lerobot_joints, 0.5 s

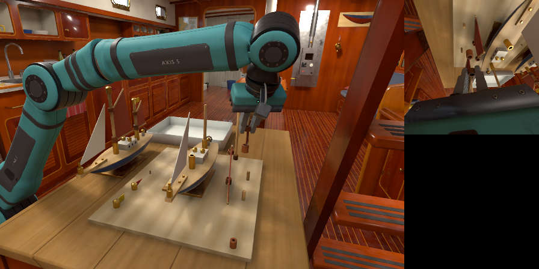R joints 8 31 52 27 108 -109, 906 -25 1037, -15 45 -88, -96 -29 1, 16. Base. Camera 895 -596 1224, -17 92 -35, 98 18 2
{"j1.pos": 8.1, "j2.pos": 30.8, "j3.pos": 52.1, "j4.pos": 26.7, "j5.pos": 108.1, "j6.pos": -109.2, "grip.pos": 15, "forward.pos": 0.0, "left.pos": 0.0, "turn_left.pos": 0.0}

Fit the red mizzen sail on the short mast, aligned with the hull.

{"j1.pos": 3.4, "j2.pos": 23.6, "j3.pos": 53.9, "j4.pos": 29.3, "j5.pos": 110.8, "j6.pos": -101.9, "grip.pos": 9, "forward.pos": -0.1, "left.pos": -0.1, "turn_left.pos": 0.0}
